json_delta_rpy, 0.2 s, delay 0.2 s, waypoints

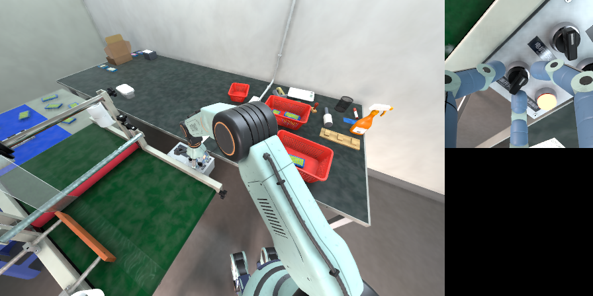R 514 266 75, 0 0 -100, 94 -35 0, 30, tips 0 -24 146, 19 11 147, -20 12 147. Base. Head -7 50. Camera 51 200 734, 64 -8 -77, -13 -99 0

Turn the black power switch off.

{"arm": {"position": {"x": 0.0, "y": 0.1, "z": 0.0}, "rotation": {"roll": 0.0, "pitch": 0.0, "yaw": 0.4}, "grip": 0.16, "thumb": {"thumb_x": 0.0, "thumb_y": 4.1, "thumb_z": 0.5}, "index": {"index_x": -5.1, "index_y": -3.0, "index_z": 0.0}, "middle": {"middle_x": 0.8, "middle_y": -0.2, "middle_z": -0.3}}, "base": {"forward": -0.5, "left": -0.3, "turn_left": 0.0}, "head": {"pan": 0.5, "tilt": -0.1}}
